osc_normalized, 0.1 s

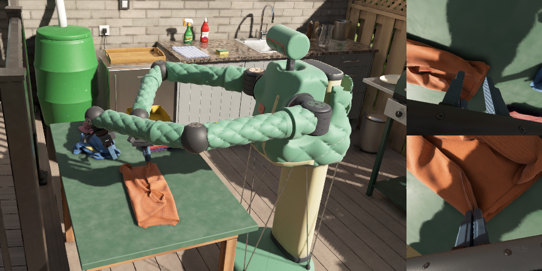R 688 -161 863, -16 18 -97, 73 -64 -24, 2. L 852 -168 908, -34 5 -94, 0 -100 -5, 33. Base. Camera 1232 1521 1856, -40 -81 -44, -91 41 7

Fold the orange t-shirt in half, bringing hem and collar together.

[0.034, -0.034, -0.035, 0.019, 0.047, -0.011, 0.97, 0.043, 0.040, 0.008, -0.018, 0.001, 0.001, 0.41, 0.000, 0.000, 0.000]
